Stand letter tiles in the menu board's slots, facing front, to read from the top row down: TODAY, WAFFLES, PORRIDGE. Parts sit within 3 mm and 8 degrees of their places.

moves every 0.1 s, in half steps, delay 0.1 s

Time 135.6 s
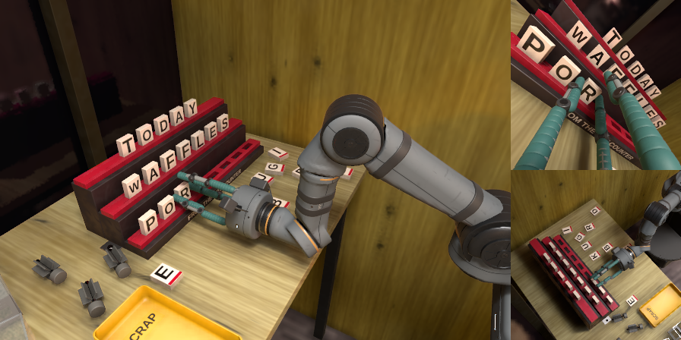C533 R461623426413499549501400500043e538567385

hold
hold
R500504500499500497506
hold
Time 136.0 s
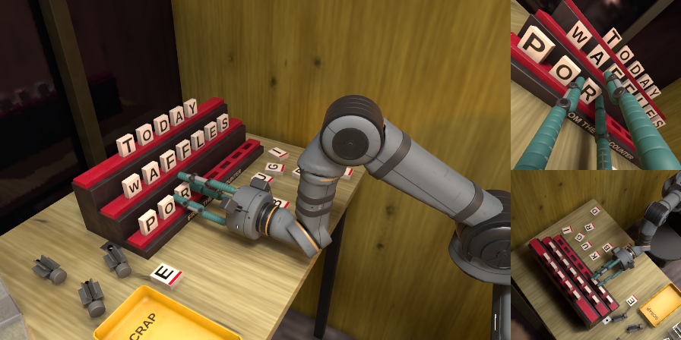C533 R461623425413499549501400500043e538567385

hold
hold
R503498499498500499500
R516492494493500488500
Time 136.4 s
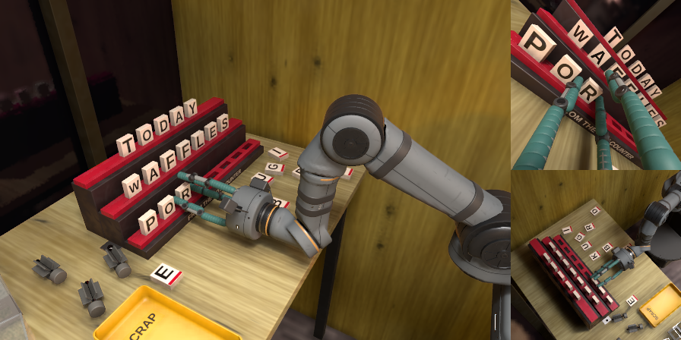C533 R461624425413500549500400500049e538566385

R530484486488502478500
R544476488484504473500
R551476495480506473500
R566482519478508472500
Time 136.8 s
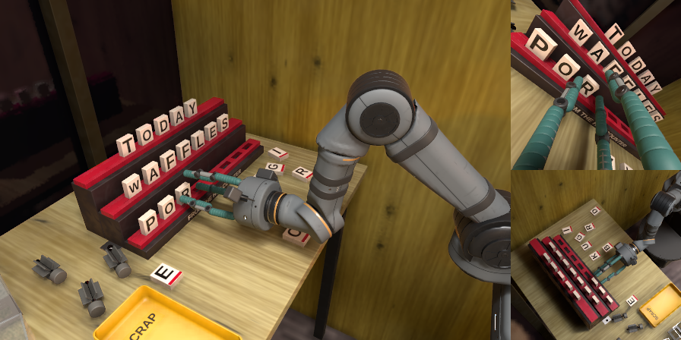C533 R467621423415516550487401509049e548553382

R581488540479506470500
R587496558479506470500
R586502562478506472500
R582506564478506472500
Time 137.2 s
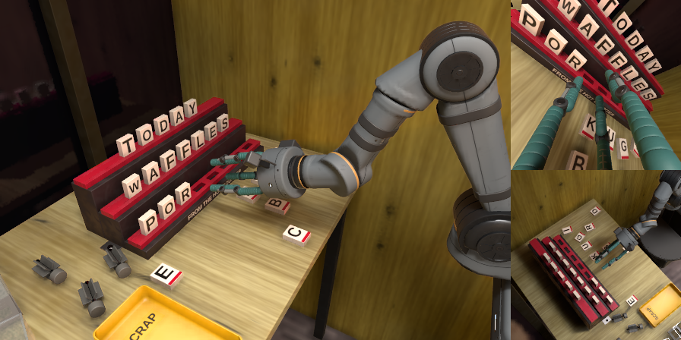C533 R482618429422538550470408523049e571538383

R581508566478504472500
R581512566478504472500
R579516565477506473500
R577518566478506472500
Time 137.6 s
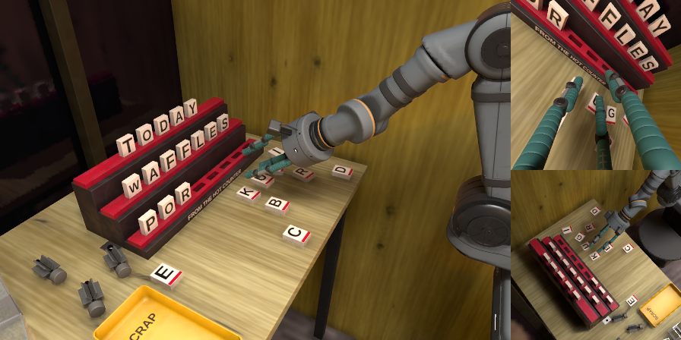C533 R500619443434561544452421538049e587533390

R577522566478504472500
R576528563478506472500
R570534557480506473500e495512556
R554536546481506471500e479518555
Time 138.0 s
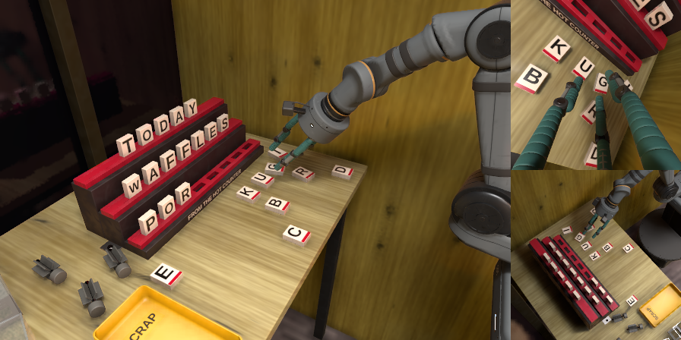C533 R519623459453582533438443553049e592534400

R538536534482508469500e464522548
R520530517486508474500
R507520507490504482500
R502508501496502491500
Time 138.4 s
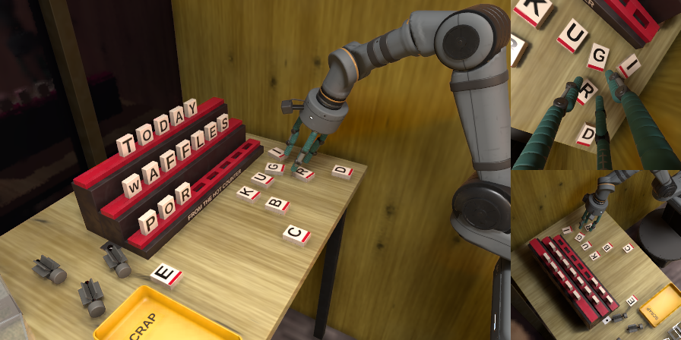C533 R528631467473594523431465563049e586538411

hold
R499500497
hold
hold
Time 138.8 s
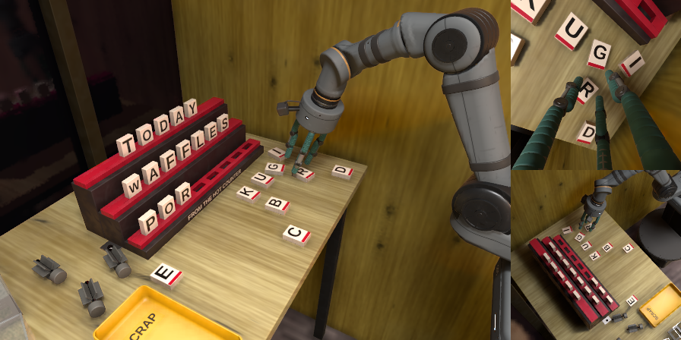C533 R528632467477595521430469564049e583540412

hold
R498514499500500500504
R498526499
R497526501
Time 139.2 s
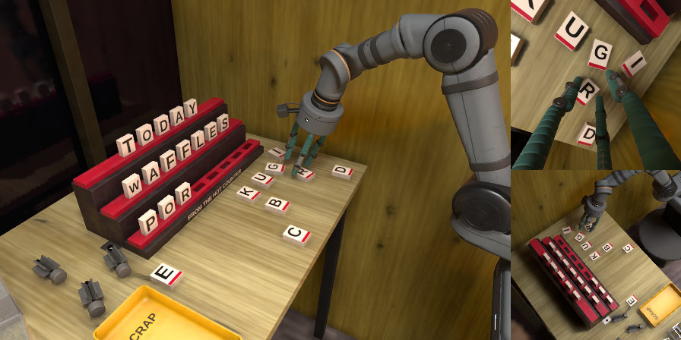C533 R528633467477595521430469564051e583540412

R499516502
hold
R501502498
hold
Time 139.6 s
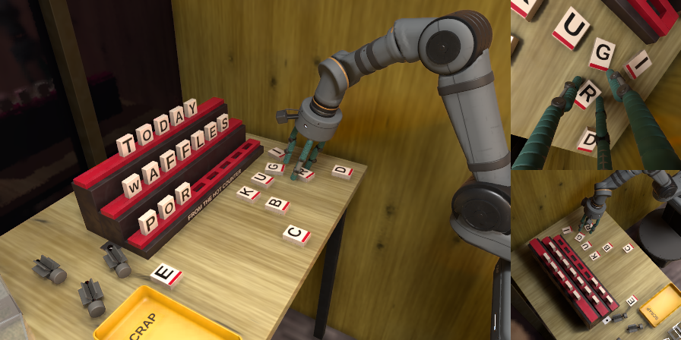C533 R528637467477595521430469564053e582541414

R500500500
R500500500498500499488
hold
hold
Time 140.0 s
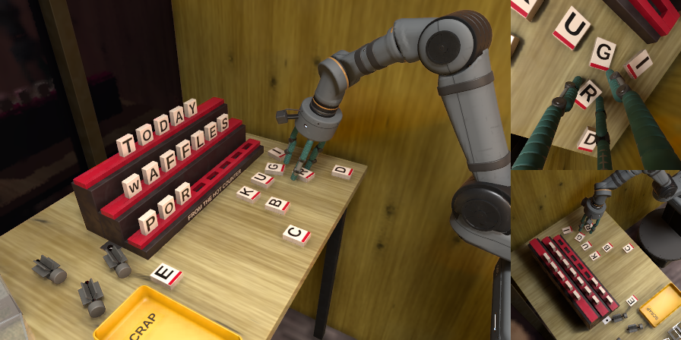C533 R528637467478595521430469565050e582541414

hold
R500496500502500501500
R498486499508500510500
R493472496515498517500
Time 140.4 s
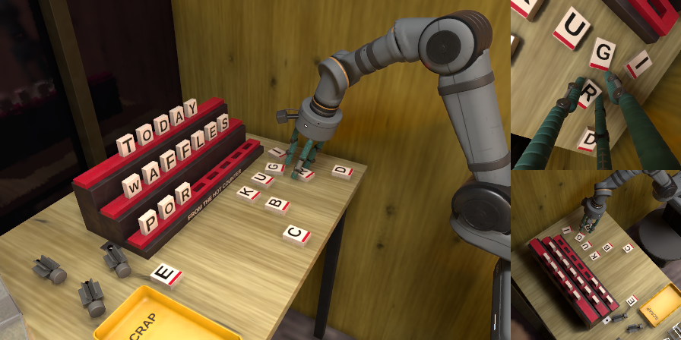C533 R528636467476595522430468564043e582541413

R476456485519496522500
R454448475522494526500
R437452469520494527500
R427460465520494527500
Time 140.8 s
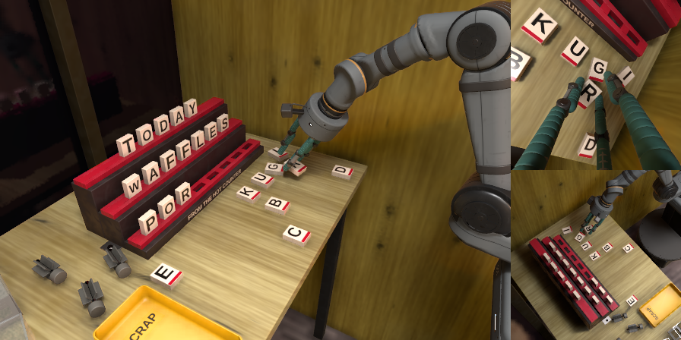C533 R521627463459584535436446555043e588536404

R424468463519494529500
R424472463519492529500
R426474464519492529500
R424478463518490531500
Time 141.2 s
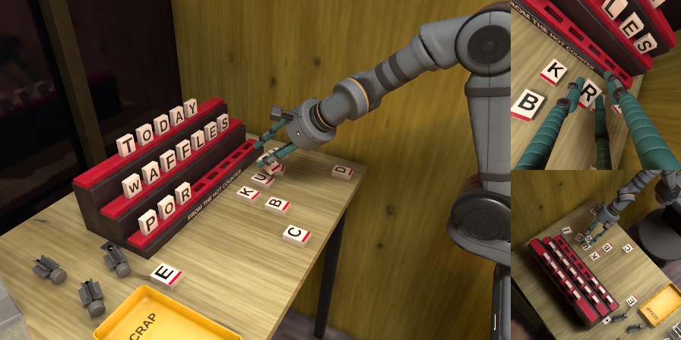C533 R504620456441568544448426543043e587534396

R421482464518490531500
R422484467518490531500
R419486463519490529500
R419490463521492530500
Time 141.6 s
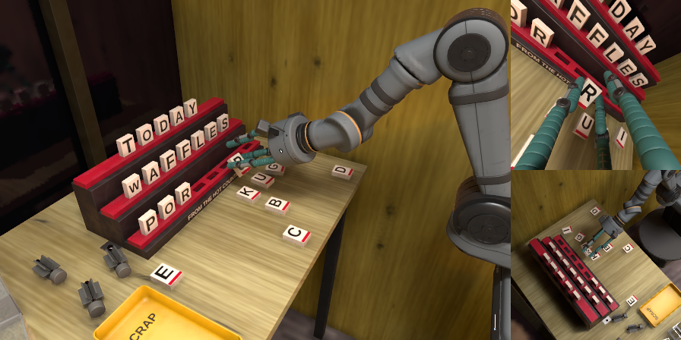C533 R487616448424546547464411528043e578537395

R422496467521494530500
R428502471521496530500
R440508478523496531500
R455514485521498530500
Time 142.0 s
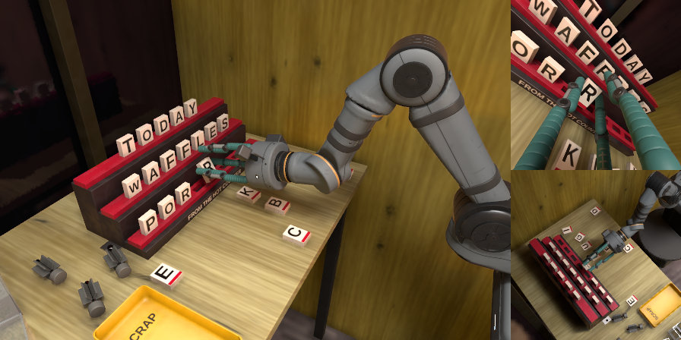C533 R471616441415520549484402512043e560546394

R475516494517498525500
R490512496514500519500
R499504502508500510500
R498500499
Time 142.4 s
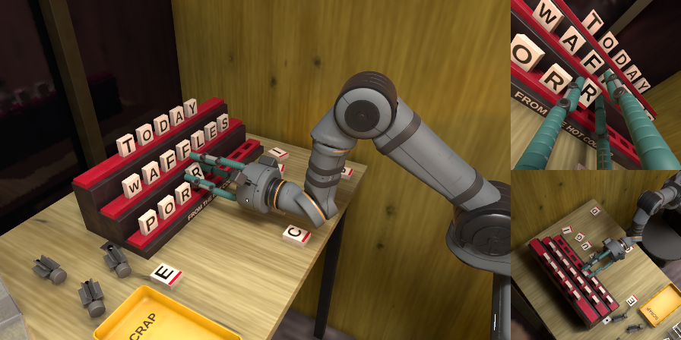C533 R466619439413501550499400500043e545561396

R500498500502500501500
hold
R500500500
hold
R500502500
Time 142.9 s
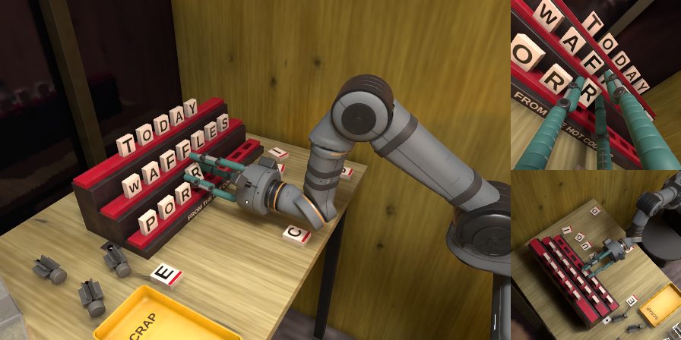C533 R466619439413499549500400499043e544562397

R500508500497500501500
R500512500494500501500
R503514499
R504516498
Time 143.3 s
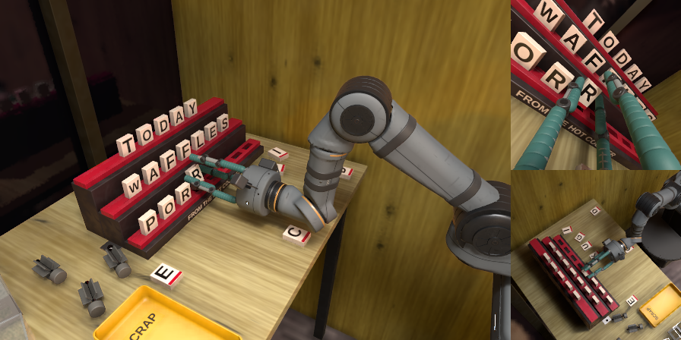C533 R466621439413500550501400501043e543563397

R507516497
R508510495
R510510495
R510512495
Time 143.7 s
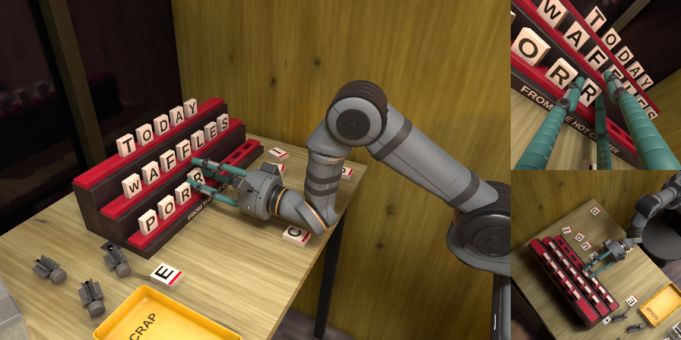C533 R467622439413499550501400501043e542565397

R507506497
hold
hold
R503504499498500499506
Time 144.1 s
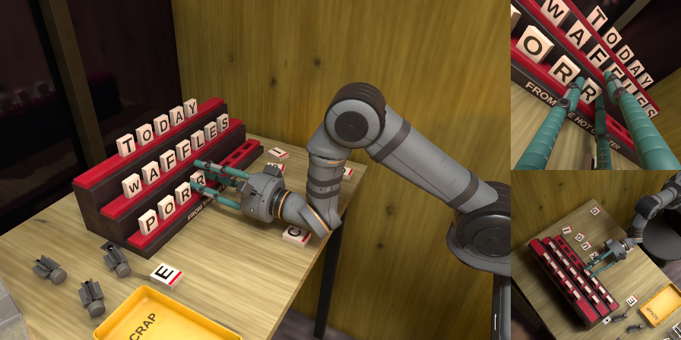C533 R468624438413499549502400501043e541566397

hold
hold
hold
R503498499499502497500
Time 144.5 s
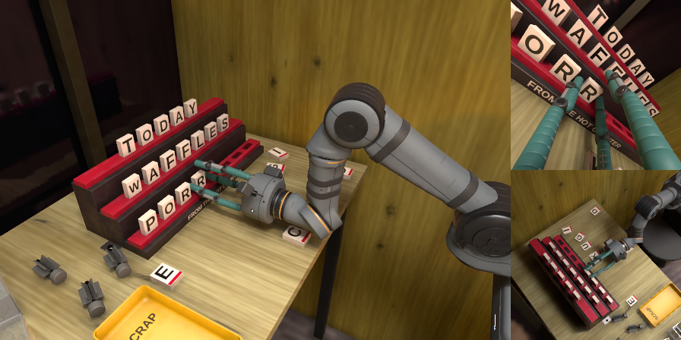C533 R469624438413500549501400502049e541566397

R514492493493502488500
R529484485488500478500
R540476493482502472500
R546476506479504470500
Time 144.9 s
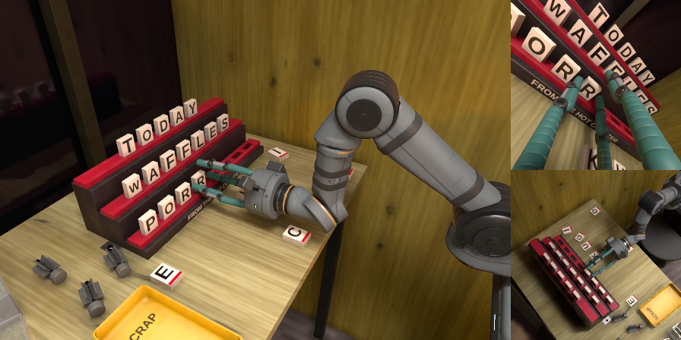C533 R472622436414510550493400507049e547558395

R552482533478506472500
R558490561478506472500
R558498580479506470500
R555504585479508470500
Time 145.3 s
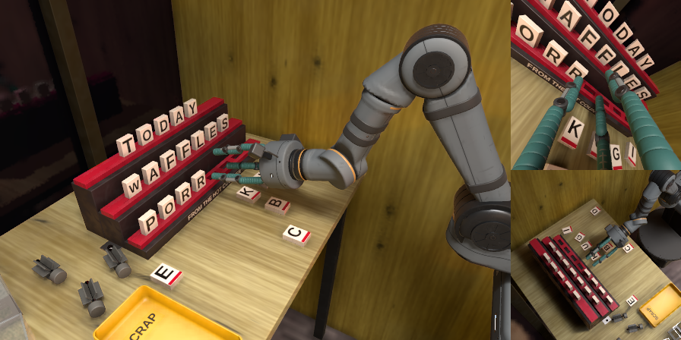C533 R483618443421535550473407523049e568541394

R550508584478510472500
R549510583478510472500
R549512583479510470500
R548516585479510470500
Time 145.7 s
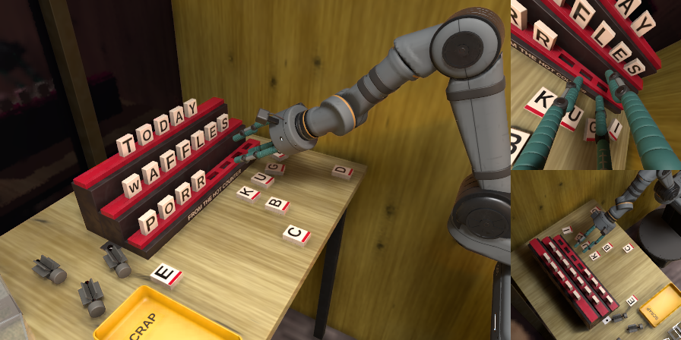C533 R494619462434559547455419539049e580537402

R546520584478510472500
R546524584478510474500
R544528580478510474500
R538532574480510473500
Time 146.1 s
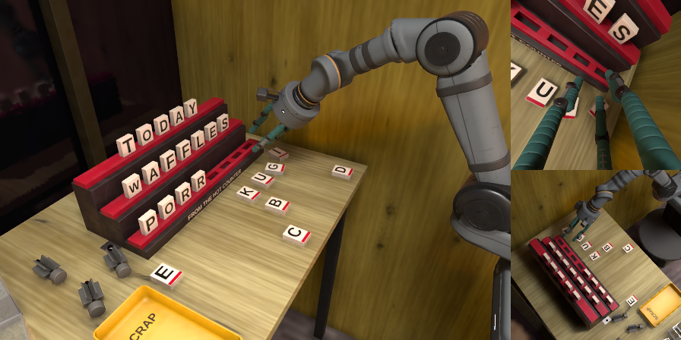C533 R505623481452579539443438554049e580542414

R527534558480510473500
R518534542478508474500
R508526521483506482500
R502514508489506488500
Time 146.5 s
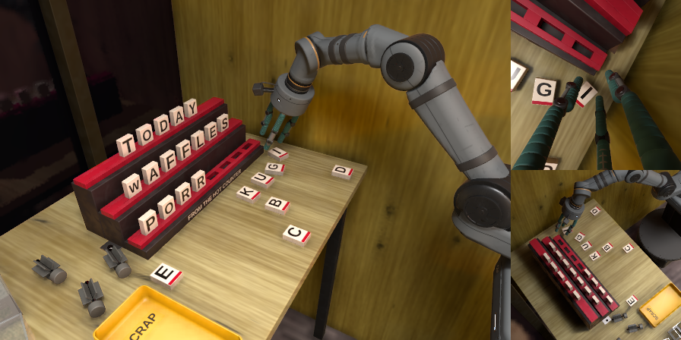C533 R512630494473592527436462566049e571556431

R498502499494504494500
hold
hold
hold
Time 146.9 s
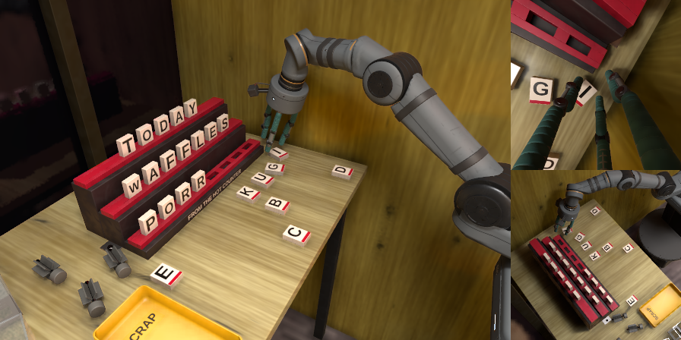C533 R512632495479595522436469570049e567564435

R498514499500500500504
R498526499
R498524499502500501500
R500516500
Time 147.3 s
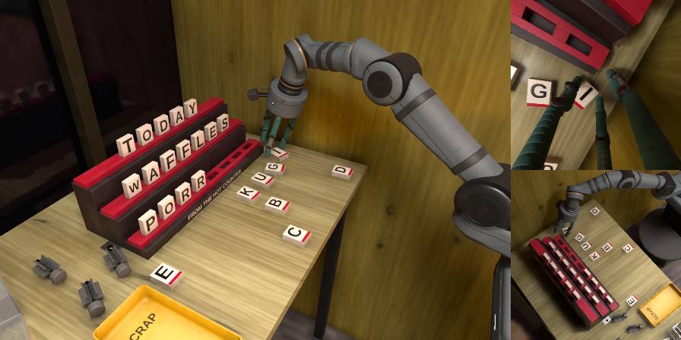C533 R512635495479595522436469570054e567564435

hold
hold
hold
hold
R500500500500500500488
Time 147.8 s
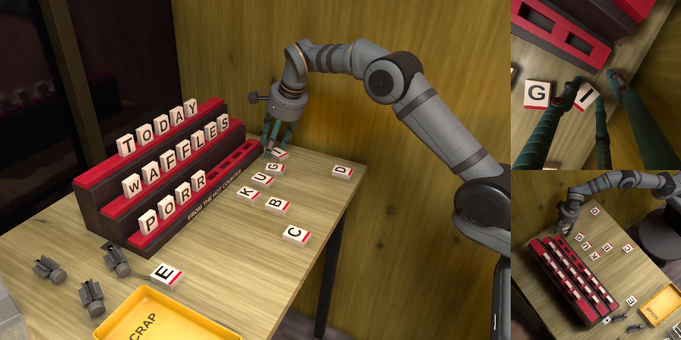C533 R512637495479595523436469570053e567563434

hold
hold
hold
hold
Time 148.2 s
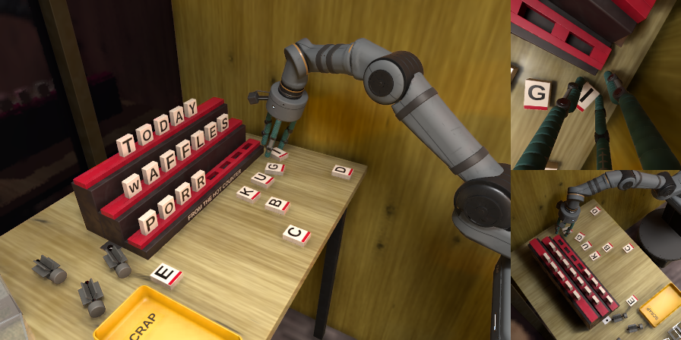C533 R512637495479595523436469570044e567563434

hold
R500492500505498503500
R499480497512496510500
R493464488517494518500
R481452474521492523500e542430449
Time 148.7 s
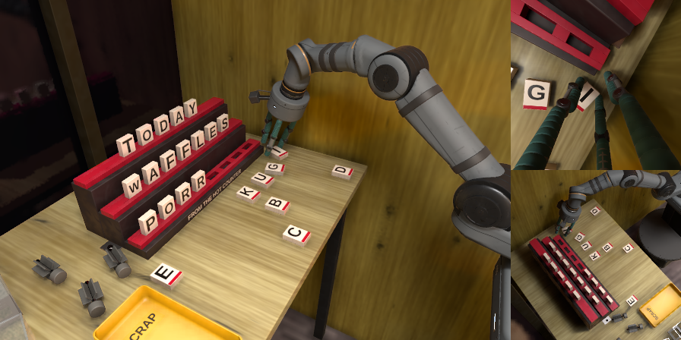C533 R512635495475593527436463567043e570558432

R468450461524492525500e539436439
R462454452526492526500
R456462446526492526500
R455468445523492527500
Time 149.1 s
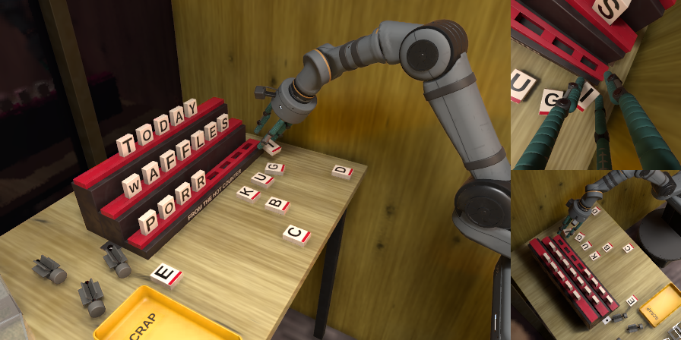C533 R505625487456580541442440555043e578545419

R453472444520492527500
R451474443522490528500
R448478443522490528500
R450480444522492528500
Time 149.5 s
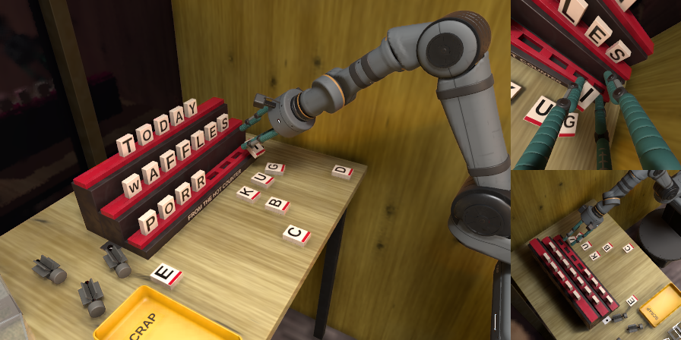C533 R495618474438561550454420539043e578540406

R450484444522492528500
R448486443521490530500
R448490448521490530500
R449496451521490530500
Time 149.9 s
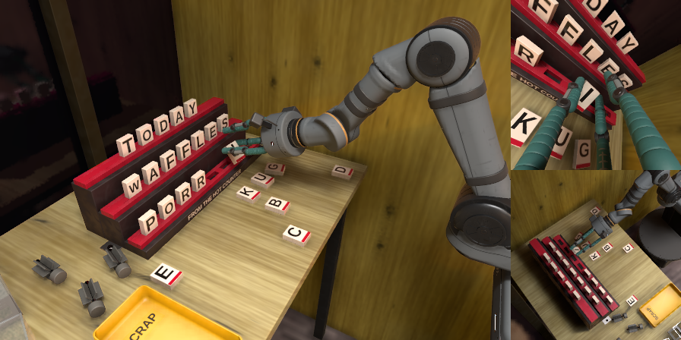C533 R486615463426540554469408525043e571542401

R453504458521490530500
R462512471521492530500
R476516485519492529500
R488514492517494522500
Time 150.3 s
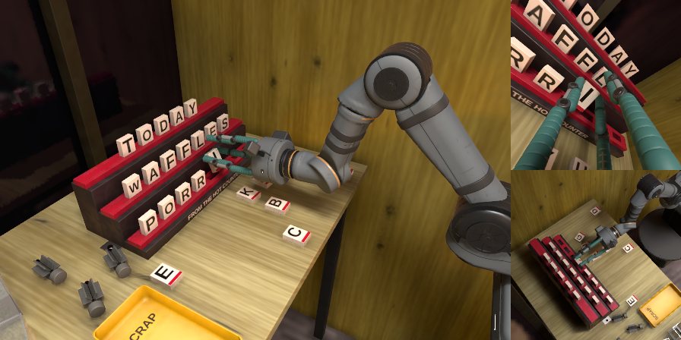C533 R475616453415510552492401506043e555553403

R497508498510496514500
R498502499505498508500
hold
hold
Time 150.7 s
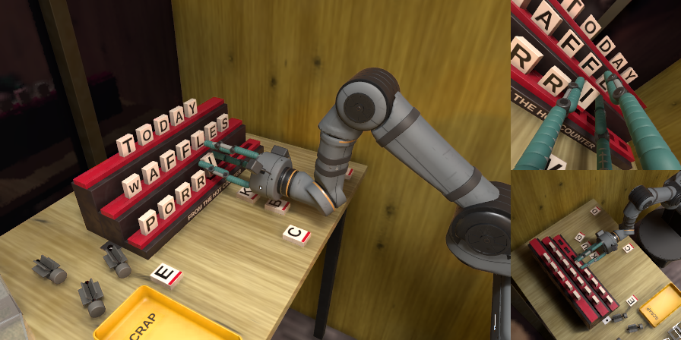C533 R473618452413496550503400498043e548563407

hold
R500506500497500501500
R502512501
R502514501497500501500
R503514499
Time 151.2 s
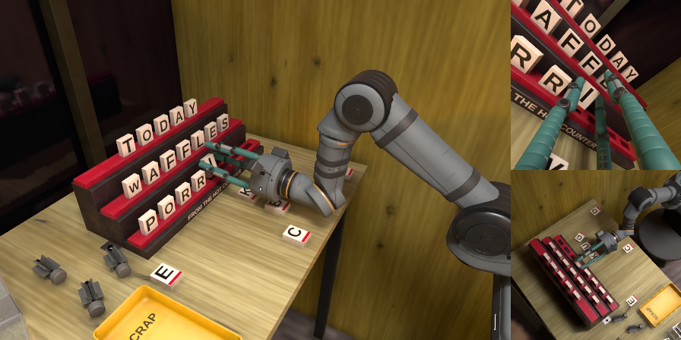C533 R473619452413496550504400499043e548564408

R505510496
R509510494
R512510493
R510510495
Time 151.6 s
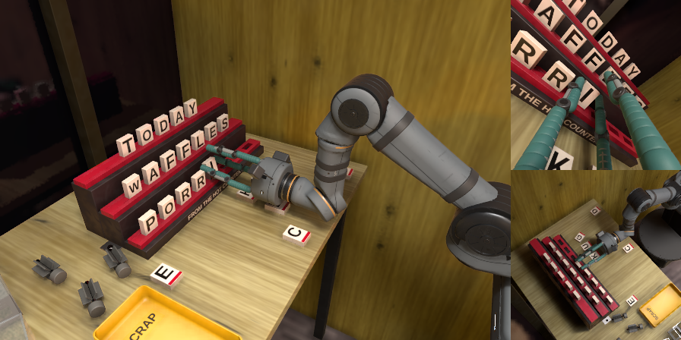C533 R474621451413496550505400500044e547566408

R507504497
hold
hold
hold
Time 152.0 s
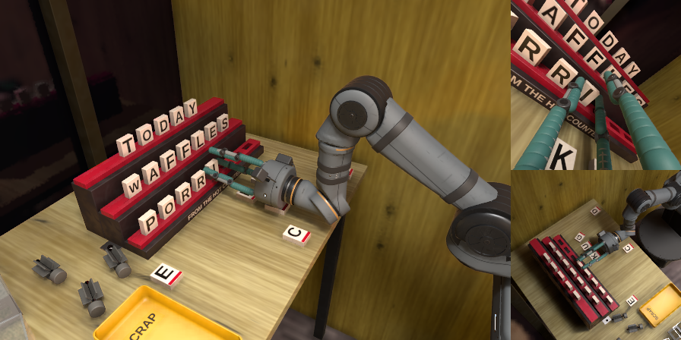C533 R476622450413496550505400500043e547567409

R502504501498500499507
hold
hold
R500500500
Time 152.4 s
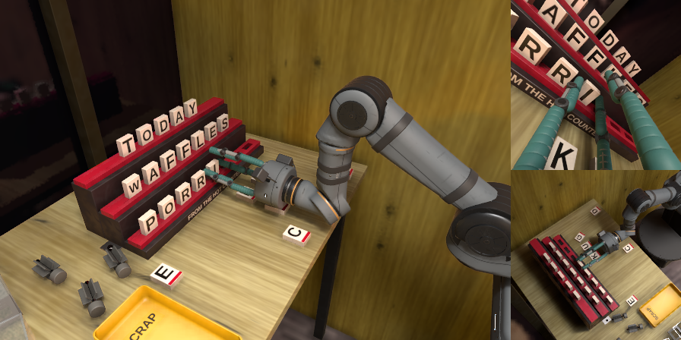C533 R476623450413496550505400500050e547567409

R508494495497500493500
R522486488490500482500
R531480484485504476500
R533480485483510475500
